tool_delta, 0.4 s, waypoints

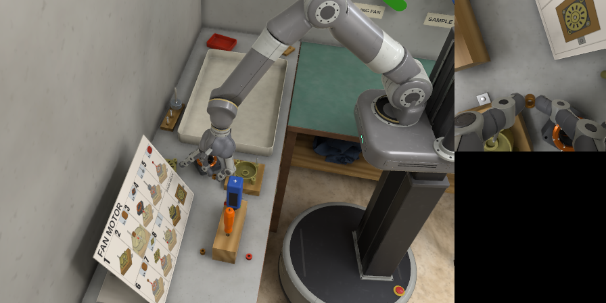R -4 1168 965, -8 99 -13, -85 0 53, 11, tips 0 -19 176, 30 109 169, 0 16 178, -30 109 169. Camera 1255, 2 74 67, 100 -3 0

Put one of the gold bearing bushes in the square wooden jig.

R461468446494521526489t500504499i500506495m500493498r500506495
